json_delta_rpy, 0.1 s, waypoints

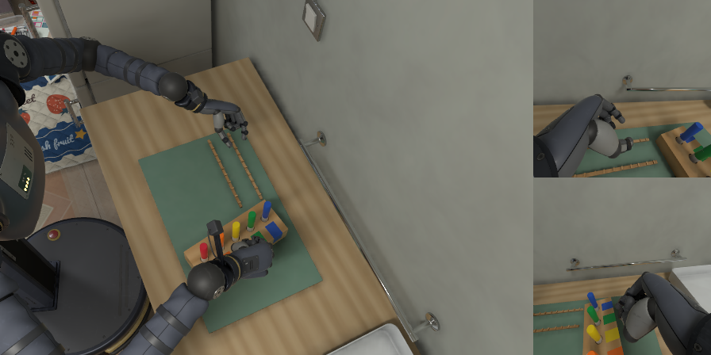R 600 -147 237, 6 63 -78, 100 -6 2, 0, tips 21 44 80, 17 49 125, 6 44 75, -10 40 66, -22 39 59. L 589 167 181, 30 -62 -73, -89 -45 1, 17, tips 15 -24 125, 15 -69 126, 7 -43 74, -10 -40 66, -22 -39 60. Base. Camera 491 -528 1302, 13 45 -88, 99 -12 9

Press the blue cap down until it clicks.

{"right": {"position": {"x": -5.5, "y": -11.1, "z": 1.8}, "rotation": {"roll": 1.1, "pitch": 0.9, "yaw": 0.2}, "thumb": {"thumb_x": -0.1, "thumb_y": 0.4, "thumb_z": 0.0}, "index": {"index_x": 0.0, "index_y": -0.8, "index_z": 0.1}, "middle": {"middle_x": 0.1, "middle_y": 0.1, "middle_z": 0.0}, "ring": {"ring_x": 0.0, "ring_y": 0.0, "ring_z": -0.1}, "little": {"little_x": 0.0, "little_y": 0.0, "little_z": -0.1}}, "left": {"position": {"x": -0.2, "y": 0.4, "z": -0.6}, "rotation": {"roll": 0.0, "pitch": 0.0, "yaw": 0.1}, "grip": 0.17, "thumb": {"thumb_x": 0.1, "thumb_y": 0.0, "thumb_z": 0.0}, "index": {"index_x": -0.4, "index_y": 0.3, "index_z": -0.1}, "middle": {"middle_x": -0.1, "middle_y": -0.1, "middle_z": 0.2}, "ring": {"ring_x": -0.1, "ring_y": 0.6, "ring_z": -0.4}, "little": {"little_x": 0.2, "little_y": 0.1, "little_z": 0.0}}, "base": {"forward": -0.1, "left": 0.0, "turn_left": 0.0}}
